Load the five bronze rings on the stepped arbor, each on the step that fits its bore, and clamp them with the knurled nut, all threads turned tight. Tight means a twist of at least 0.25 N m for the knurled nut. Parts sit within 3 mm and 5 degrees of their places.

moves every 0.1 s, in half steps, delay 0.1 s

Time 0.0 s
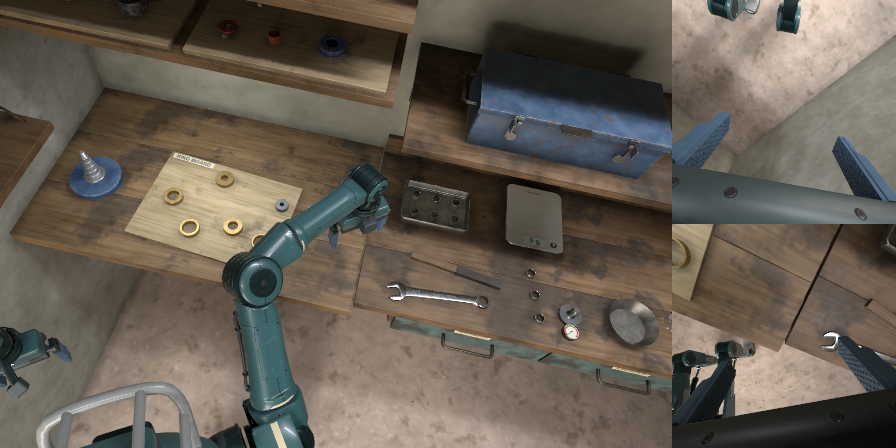C559 R531750390500600500591499542110e478695336 L369758310500600501409501457110e321732260

hold
R500506500 L500506500
R500520500e500518500 L500520500e500518500
R500536500e500536500 L500534500e500536500
R500540500e502544499 L500540500e501542502
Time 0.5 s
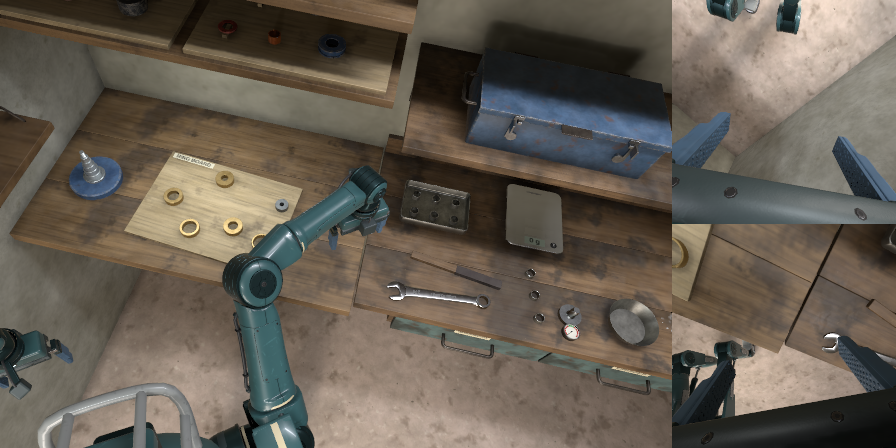C559 R531753390501600501591499542110e478696336 L369761310500600501409501457110e321734260

R500532500e502536499 L500534500e501536502
R500518500e500522500 L500520500
hold
hold
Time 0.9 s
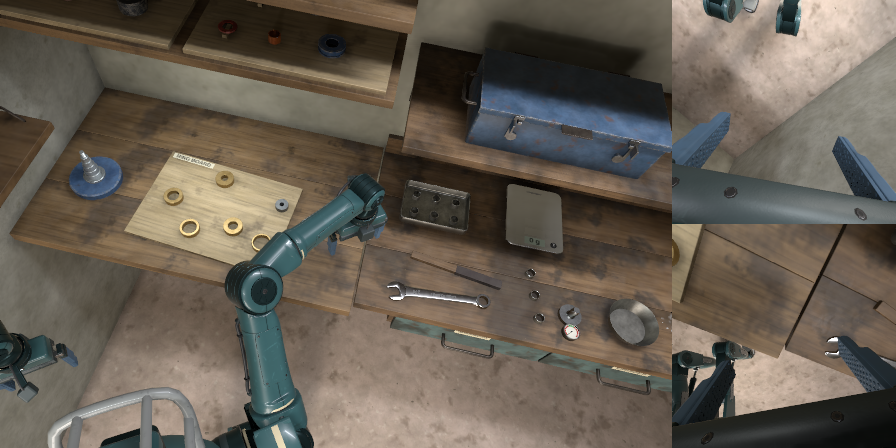C559 R531758390500600500591499542110e478704336 L369767310500600501409501457110e321741260

L500500500
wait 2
B502499496
B508498487
B515496476
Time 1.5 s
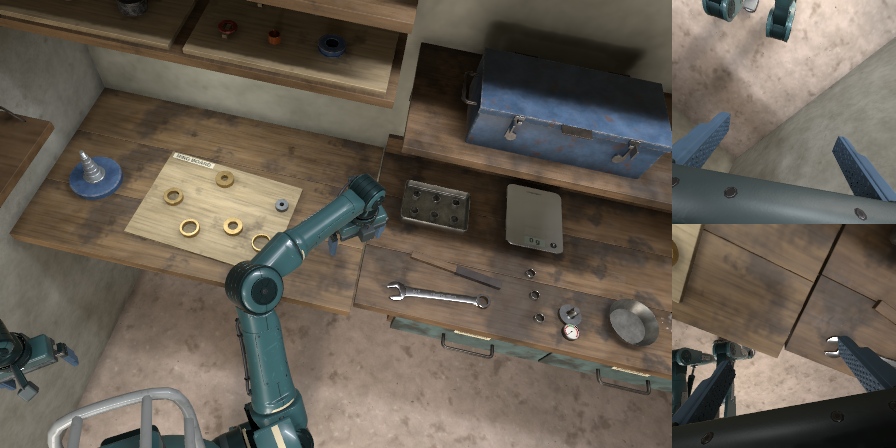C559 R532758390501600501591499541110e478704336 L369767311501600501409501458110e321741261

B522493464
B527490454
B533488444
B538487436
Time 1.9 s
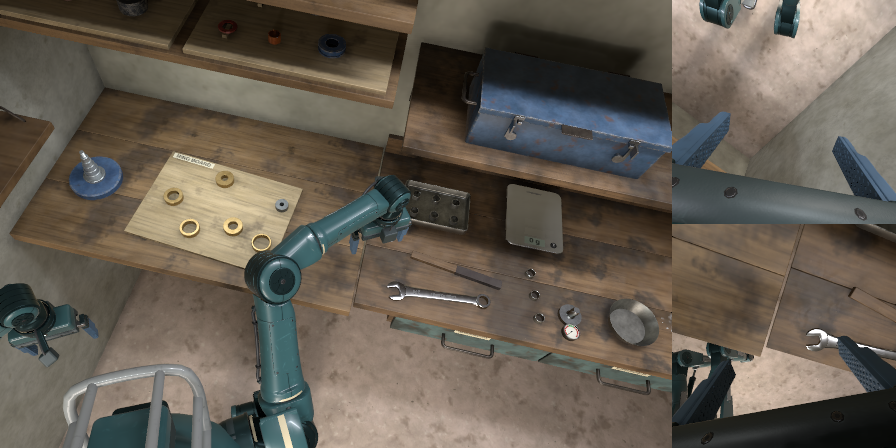C559 R547758389501600501595499531110e486704341 L376767330501600501405501469110e322741282

B542485429
B544484425
B546482421
B546482420
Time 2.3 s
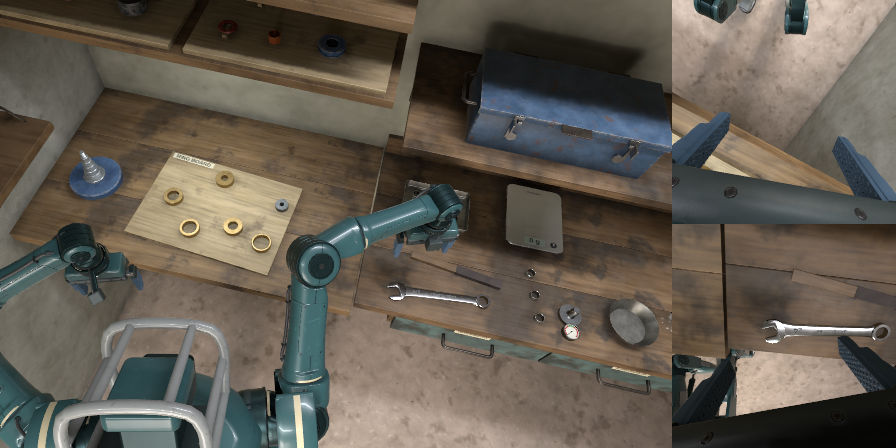C559 R575758384501600500600499510110e504704350 L395767362501600500401501490110e331741325

B546482420
B545484424
B543484427
B539486433
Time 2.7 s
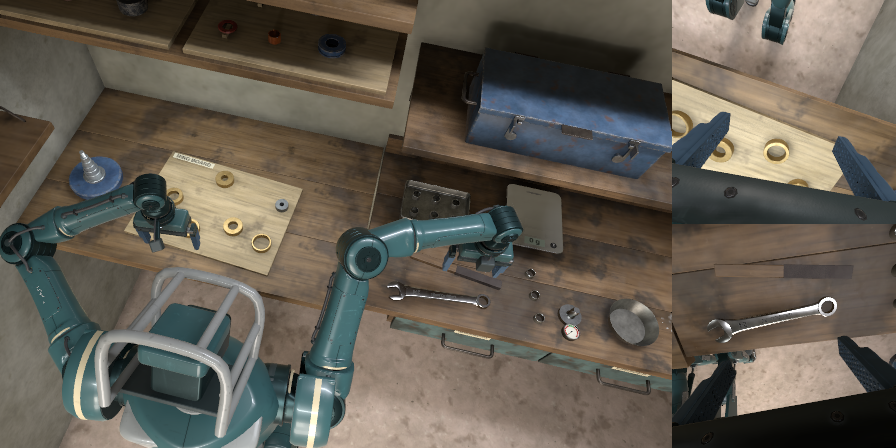C559 R604758372501600500599499486110e527704355 L424767392501600500401501513110e353741371

B535487440
B530490449
B524492460
B517494470
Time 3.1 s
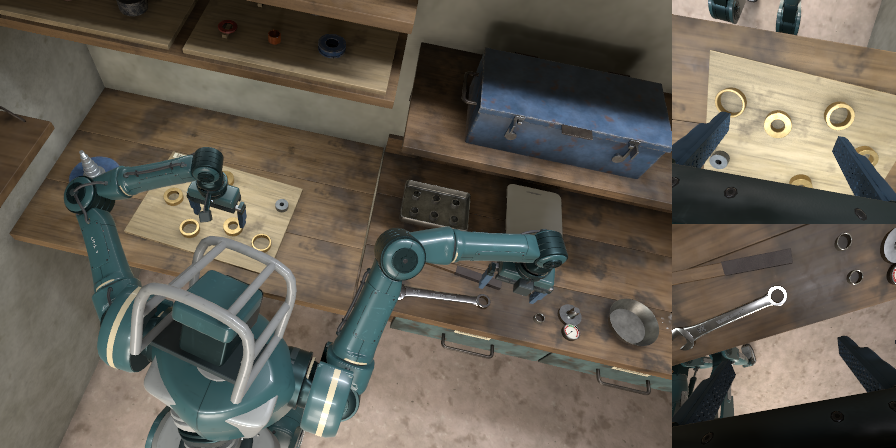C559 R622758359500600500595500470110e545704355 L448767410501600500405501530110e377741403

B511496482
hold
hold
hold
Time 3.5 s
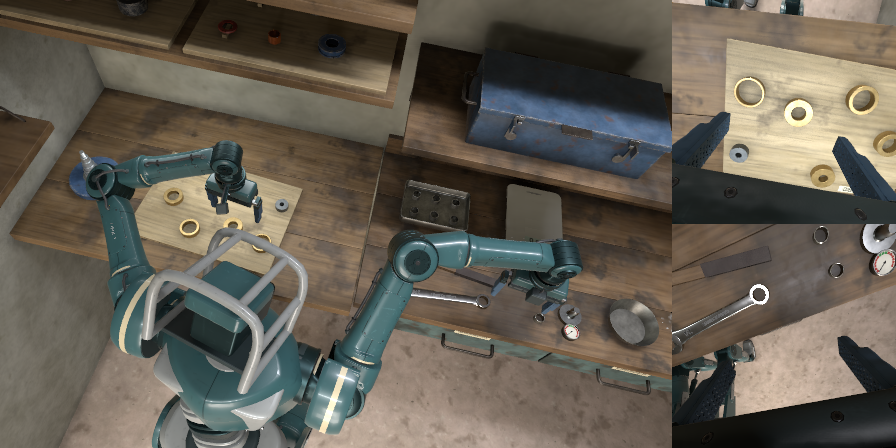C559 R627758355501600500594500466110e551704354 L456767414501600500406501534110e386741412

hold
hold
hold
hold
L502502499503512501462e499490498
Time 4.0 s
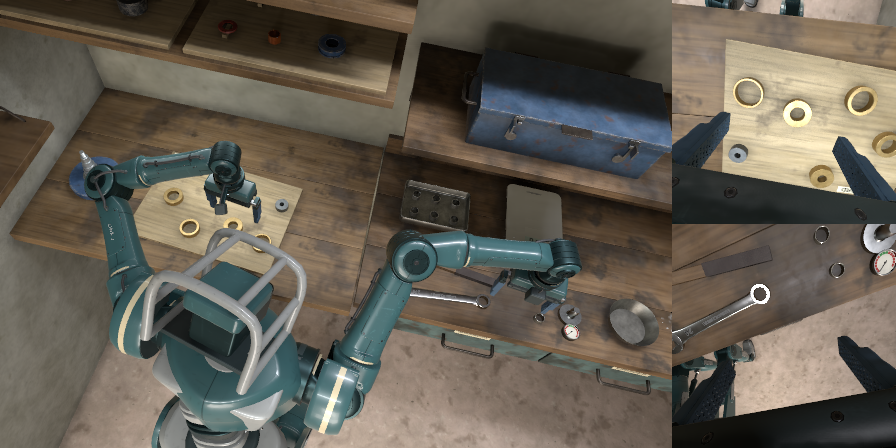C559 R627758355501600500594499466110e551704354 L455767413501600500406501534110e386741412

L506504498505526503500e501478496
L509508497508542504500e502468493
L511510496508556506500e501458489
L514512497511566507500e503456489
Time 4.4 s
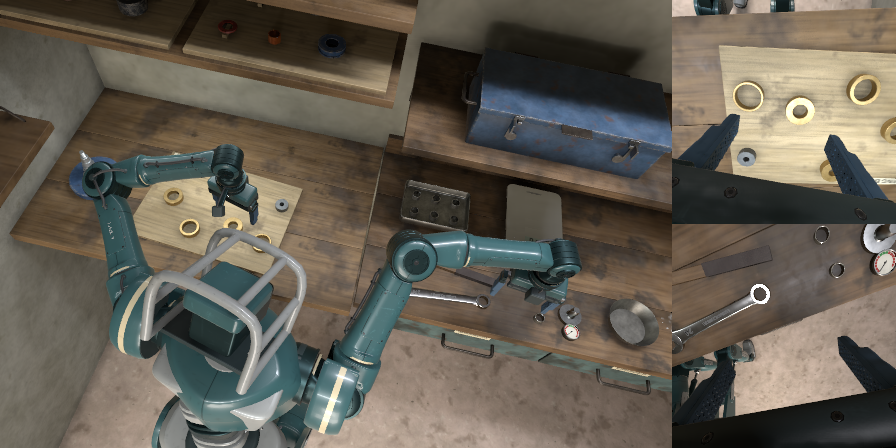C559 R627758355501600500594499466110e551704354 L456768413499600503413498550087e386737411

L516514497513572506500e509474495
L518514496513576506500
L518514496513576506500
L518514496513576508500
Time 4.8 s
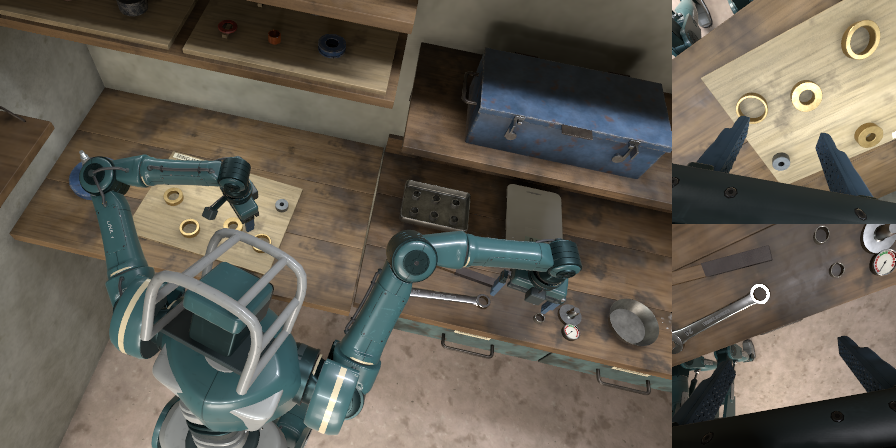C559 R627758355501600500594499466110e551704354 L460771412498599513450488586072e388732410

L517514494513574508500
L515516495511572515500
L513518496511570522500e524500509
L512518498511570526500e528494508
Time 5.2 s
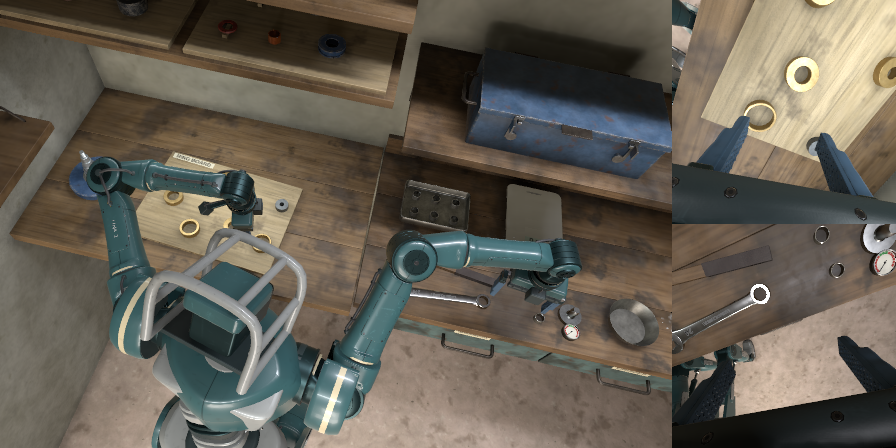C559 R627758355501600500594499466110e551704354 L463774411501597523503477597072e391734412

L512518498511570526500e525496506
L511518496513570525500e524490503
L511518496513570527500e521478499
L512516498513570527500e519482500
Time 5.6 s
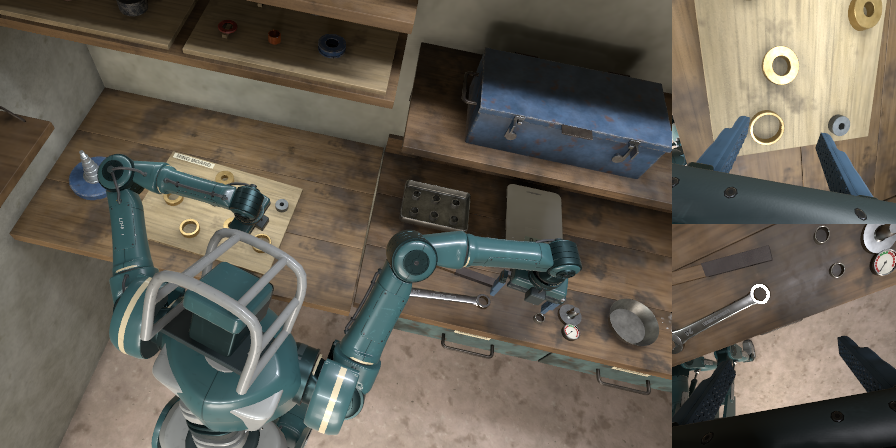C559 R627758355501600500594499466110e551704354 L466778411497595532555475580072e396733413

L512518498513570527500e518492503
L512518498511570526500e516502503
L514516497511570526500e511500503
L514516497510564524500
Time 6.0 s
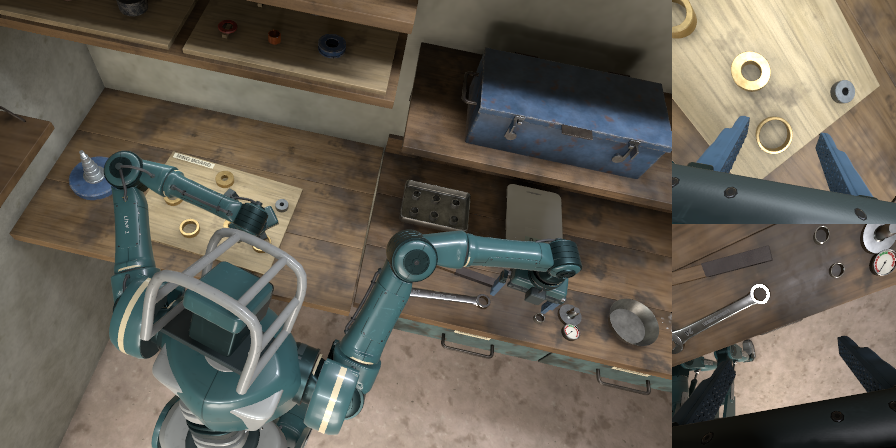C559 R627758355501600500594499466110e551704354 L468782410498590543591484539072e400731414

L512514498511556522500
L510510499507542515500
L506508498505528509500
L502504499502514506500
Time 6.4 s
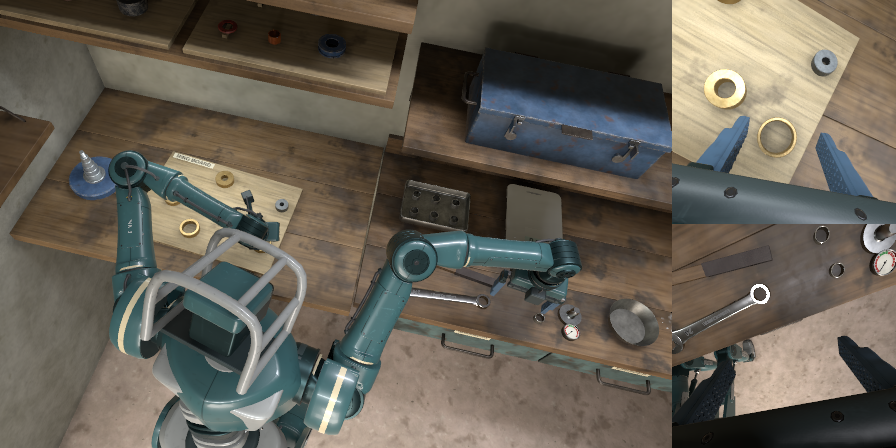C559 R627758355501600500594499466110e551704354 L471785410503587549600498498072e402731414

L500502500501504502500
hold
hold
L499514498
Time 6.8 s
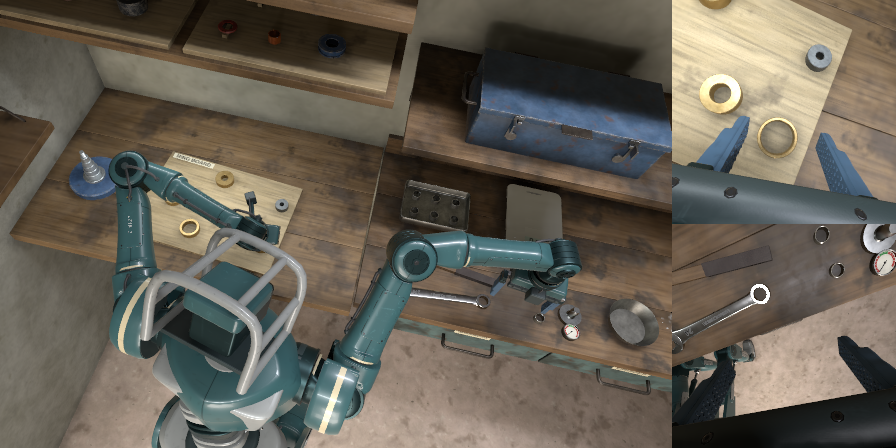C559 R627758355501600500594499466110e551704354 L471785410504586550600500492072e402731414

L497532499
L497542497
L497546497
L499542498
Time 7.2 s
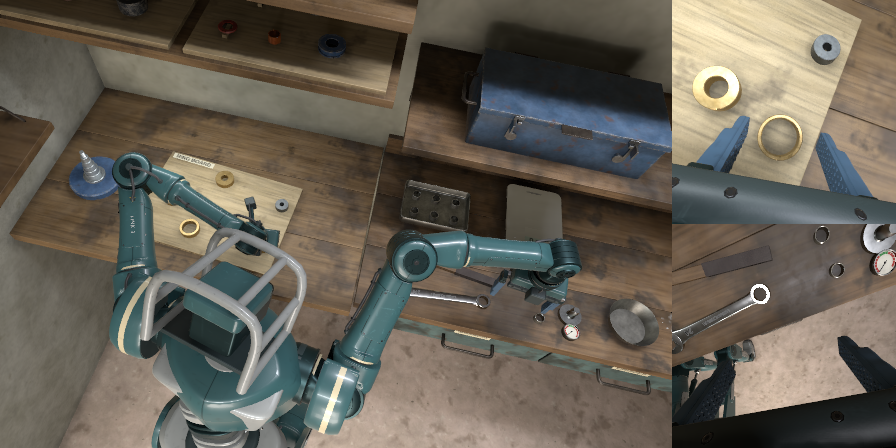C559 R627758355501600500594499466110e551704354 L471792410504587550600500492072e402734415

L500534500500500500460
L500520500500500500460
L500510500500500500460
L500504500500500500460
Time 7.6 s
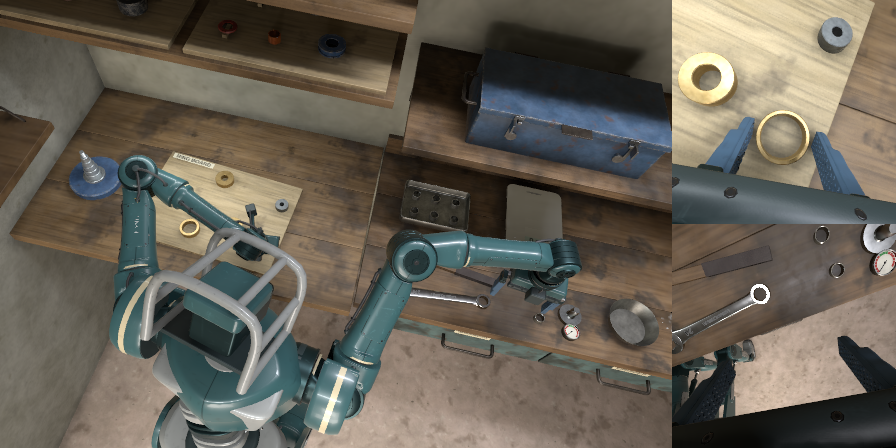C559 R627758355501600500594499466110e551704354 L471798410504586550600500492058e403738416

L500502500500500500460
L500502500500500500490
L500502500500500500490
L500502500500500500490
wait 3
L500482500
L496462501
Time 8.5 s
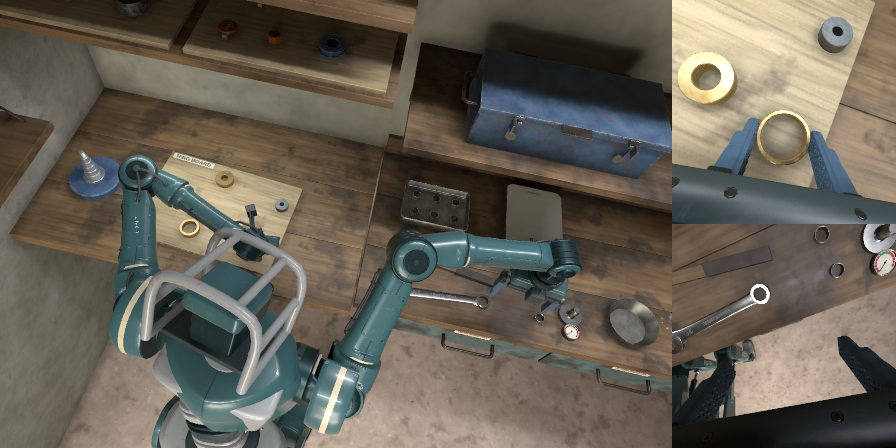C559 R627758355501600500594499466110e551704354 L471798410504586550600500492053e404738416

L476444510500492500500
L450440521500486500500
L424450532500478500500e415478471
L407466537500474500500
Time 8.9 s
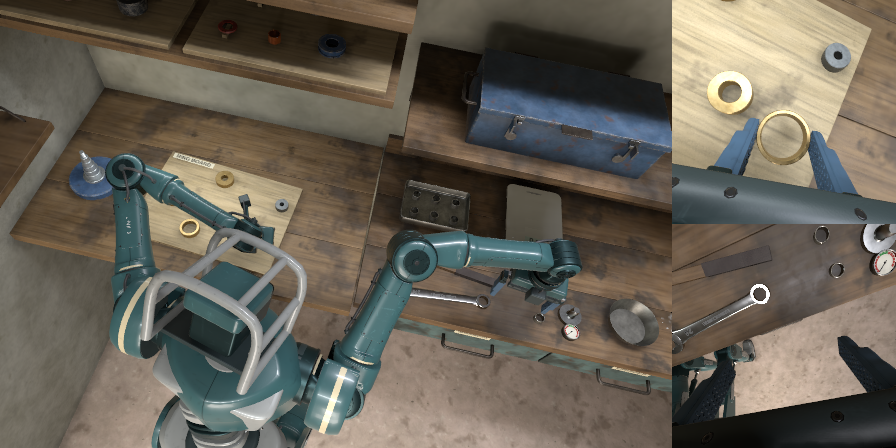C559 R627758355501600500594499466110e551704354 L466788412502586550600500497053e396734414

L399474540500470500500
L399476540500470500500
L397476540501470502500
L399476540501472502500
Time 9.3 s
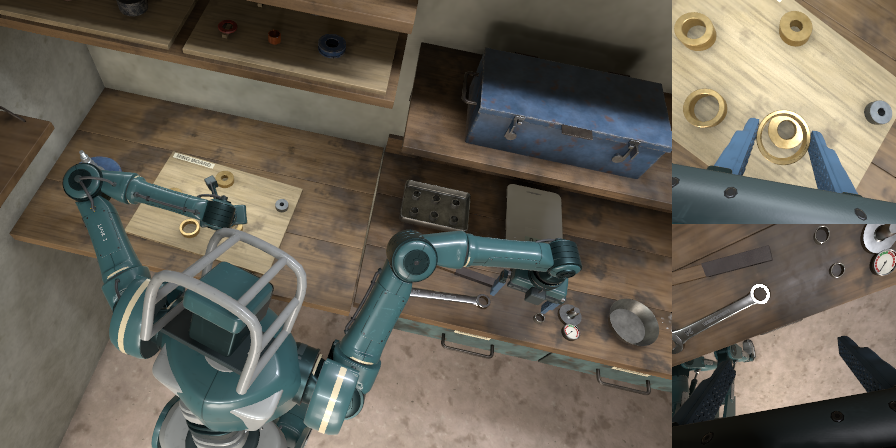C559 R627758355501600500594499466110e551704354 L445782420492587549598499517053e376735405

L399476540501472502500
L399476540501470502500
L399476538501470502500
L399476538501470502500
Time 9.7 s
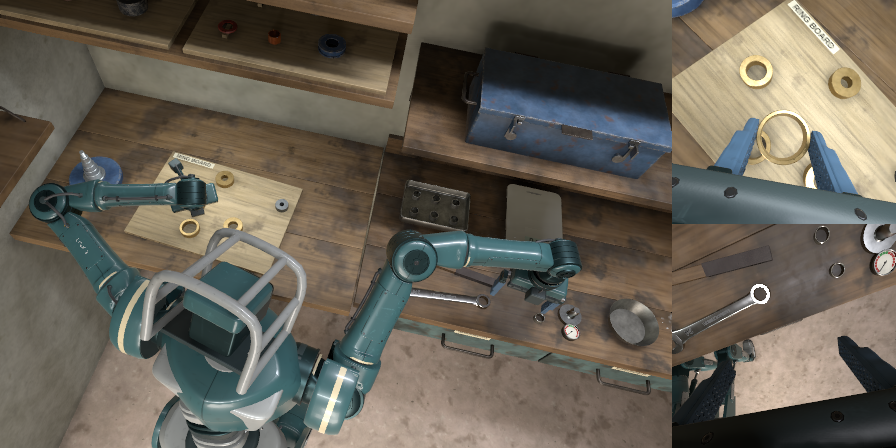C559 R627758355501600500594499466110e551704354 L424777428482587546593500538053e360740394

L399476540500470500500
L401476539500472500500
L401476537501472502500
L401476537501470502500
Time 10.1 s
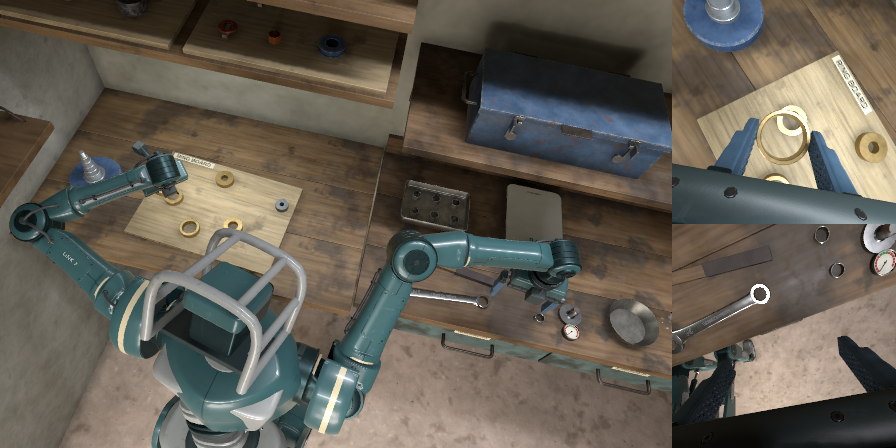C559 R627758355501600500594499466110e551704354 L402772436473587541583500557053e352745385

L401476537501470502500
L401476537503472501500
L401476537503472501500e494500487
L401476539501470502500e498492494
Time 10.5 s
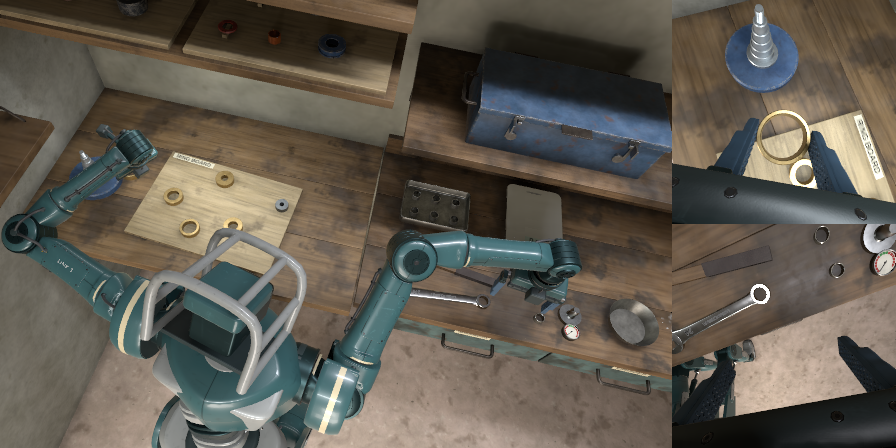C559 R627758355501600500594499466110e551704354 L381767444464587534569500573053e348748380

L401480539501470502500
L401488539501472502500
L406496535501474502500
L416500532501476502500
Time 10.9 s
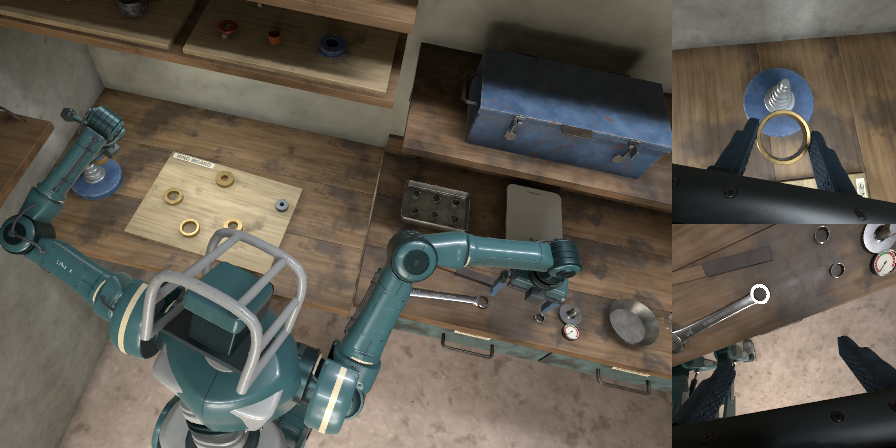C559 R627758355501600500594499466110e551704354 L359764452458587525551500586053e348747380

L437502527503482501500
L462502519503488503500
L482500510
hold
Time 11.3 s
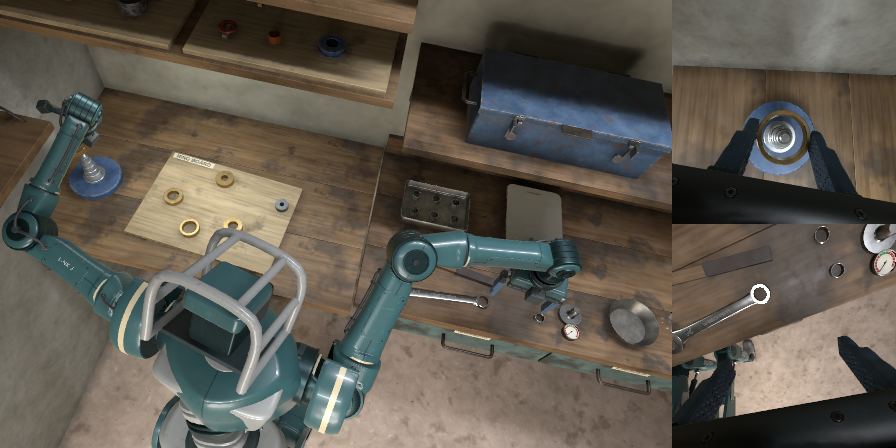C559 R627758355501600500594499466110e551704354 L345764458454587519539500592053e349746382

L500500500500500500500
hold
L503500501
L509510501
L516524503
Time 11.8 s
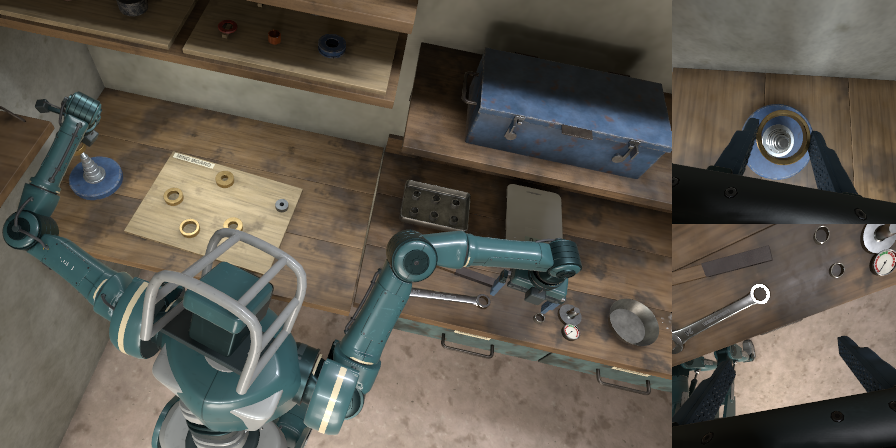C559 R627758355501600500594499466110e551704354 L345764458454587519538500593053e350746382

L513542500
L504556501
L500550500
L500534500
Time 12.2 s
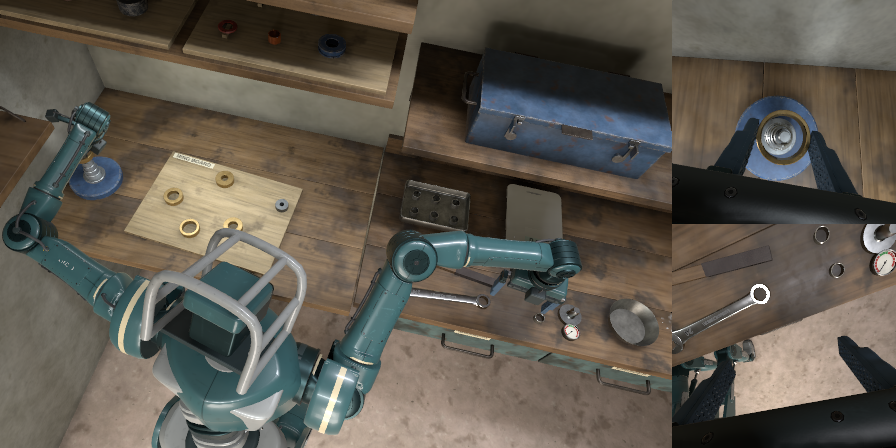C559 R627758355501600500594499466110e551704354 L347774458454587519538500593053e349748381

L500516500
L500506500
hold
hold
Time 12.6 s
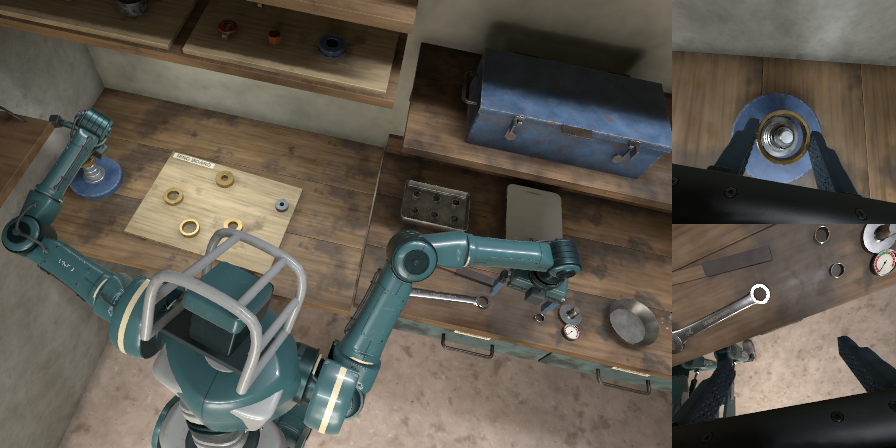C559 R627758355501600500594499466110e551704354 L347777458454587519538500593053e348749380

L500518500
L500538500
L499550498
L501550497
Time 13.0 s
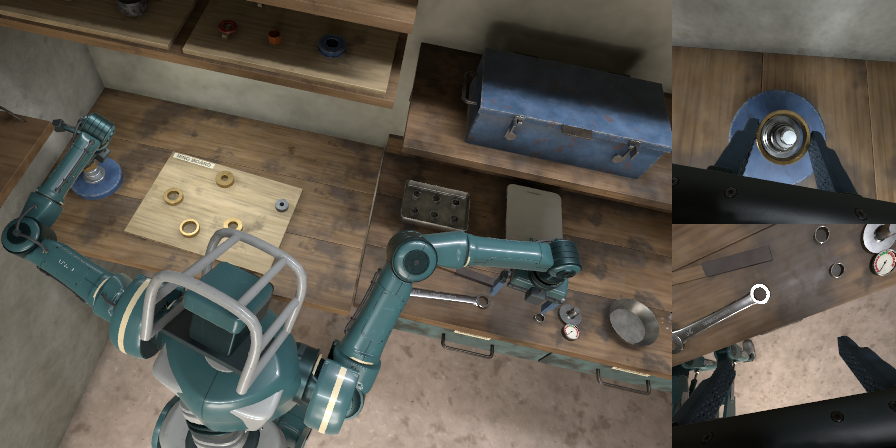C559 R627758355501600500594499466110e551704354 L347783458454587519538500593053e348750379

L500542500
L500530500
L500524500
L499522498
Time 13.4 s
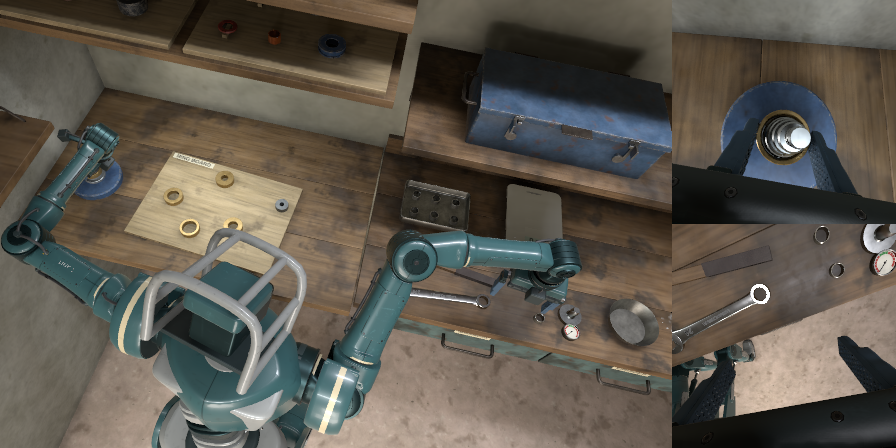C559 R627758355501600500594499466110e551704354 L347791458454587519538500593053e347752378

L499512498
hold
hold
L499502498498500501519
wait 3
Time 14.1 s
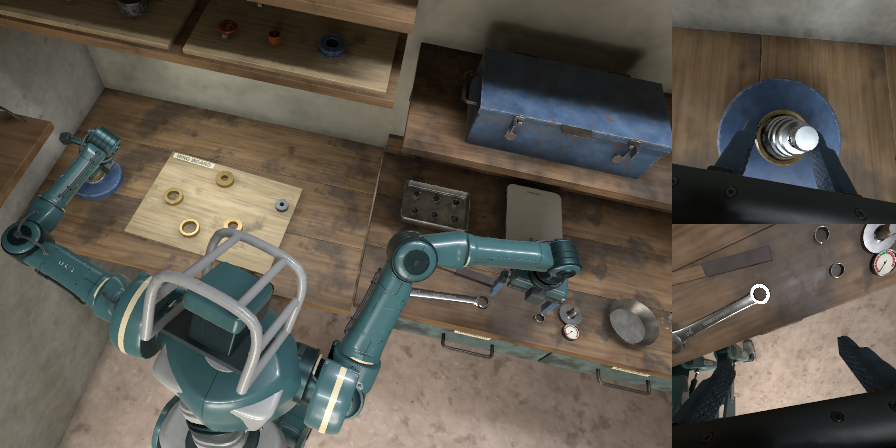C559 R627758355501600500594499466110e551704354 L347793458454586519538500593053e347752378

hold
hold
hold
hold
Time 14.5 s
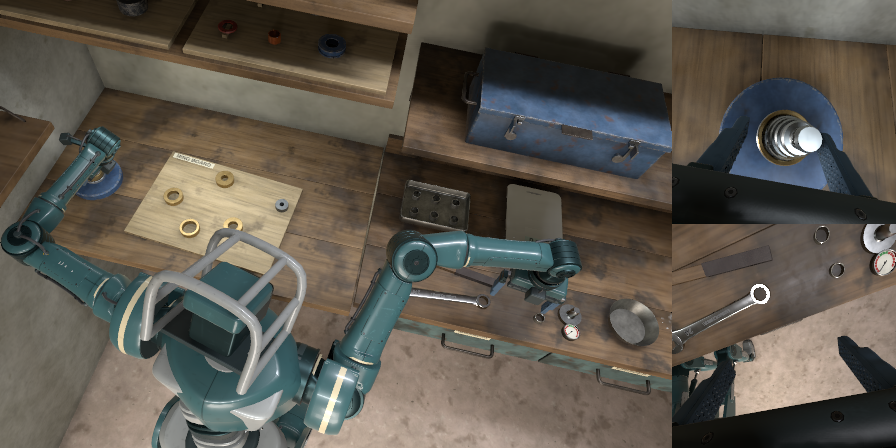C559 R627758355501600500594499466110e551704354 L347793458454587519538500593072e347752378

L501488502
L501470502
L503444501
L502418499
